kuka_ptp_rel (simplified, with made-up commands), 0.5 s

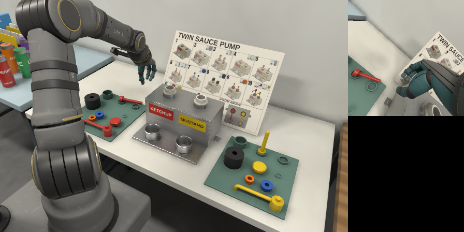R joints -50 30 -37 98 24 22 6, 558 175 141, -2 11 -99, 100 -2 -2, 25, tips 13 21 104, 20 59 105, 5 58 105. Torso joints 535. Base. Camera -136 -322 616, 70 38 -60, 49 -87 2

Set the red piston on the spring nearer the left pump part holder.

PTP_REL {A1 23.37, A2 11.21, A3 30.87, A4 -8.34, A5 10.88, A6 -6.91, A7 -26.64}
GRIP(25.4)
